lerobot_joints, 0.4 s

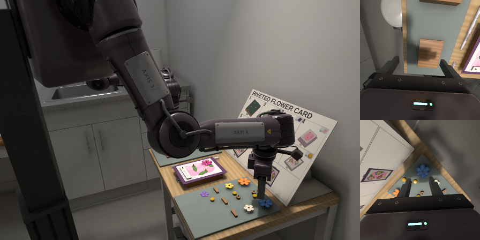R joints 9 22 8 70 -71 -68 116, 442 -359 58, 0 0 -100, -85 -52 0, 47. L joints 26 17 -35 72 -82 -62 91, 457 124 87, 0 0 -100, -31 -95 0, 110. Torso joints 919. Base. Camera -127 -729 567, 55 75 -37, 79 -61 -6
{"right_j1.pos": 8.8, "right_j2.pos": 22.2, "right_j3.pos": 7.9, "right_j4.pos": 70.2, "right_j5.pos": -71.4, "right_j6.pos": -68.4, "right_j7.pos": 116.5, "right_grip.pos": 43, "left_j1.pos": 26.4, "left_j2.pos": 16.8, "left_j3.pos": -34.8, "left_j4.pos": 72.1, "left_j5.pos": -82.3, "left_j6.pos": -62.2, "left_j7.pos": 90.7, "left_grip.pos": 100, "t1.pos": 918.8, "forward.pos": 0.0, "left.pos": 0.0, "turn_left.pos": 0.0}

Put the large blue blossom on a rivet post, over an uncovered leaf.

{"right_j1.pos": 8.3, "right_j2.pos": 24.0, "right_j3.pos": 7.5, "right_j4.pos": 67.8, "right_j5.pos": -66.4, "right_j6.pos": -65.5, "right_j7.pos": 114.2, "right_grip.pos": 43, "left_j1.pos": 26.4, "left_j2.pos": 16.9, "left_j3.pos": -34.8, "left_j4.pos": 72.1, "left_j5.pos": -82.3, "left_j6.pos": -62.2, "left_j7.pos": 90.7, "left_grip.pos": 100, "t1.pos": 918.8, "forward.pos": 0.1, "left.pos": 0.0, "turn_left.pos": 0.0}
